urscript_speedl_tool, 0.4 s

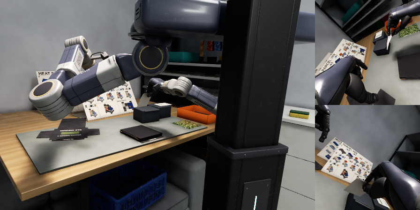R -40 169 1094, -45 70 55, -40 -71 58, 0, tips 15 41 123, 17 53 125, 6 45 64, -10 43 56, -22 42 51. L -250 142 987, 5 99 16, -31 17 -94, 50, tips 15 -2 125, 15 -92 126, 6 -44 74, -10 -41 66, -22 -39 59. Base. Camera 363, 1 20 98, 100 -4 0

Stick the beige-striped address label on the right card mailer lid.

speedl(in_tool([0.120, -0.160, -0.010, 0.01, 0.05, -0.01]), a=5) # right
rq_move(254) # right
set_thumb([0.000, -0.004, 0.000]) # right
set_index([0.000, 0.000, 0.000]) # right
set_middle([0.000, 0.000, 0.003]) # right
set_ring([0.000, 0.000, 0.000]) # right
set_little([0.002, -0.002, 0.002]) # right
speedl(in_tool([0.000, 0.000, 0.000, 0.00, 0.00, 0.00]), a=5) # left
rq_move(122) # left
set_thumb([0.000, 0.000, 0.000]) # left
set_index([0.000, 0.000, 0.000]) # left
set_middle([0.000, 0.000, 0.000]) # left
set_ring([0.000, 0.000, 0.000]) # left
set_little([0.000, 0.000, 0.000]) # left
set_base([0.000, 0.000, 0.000])
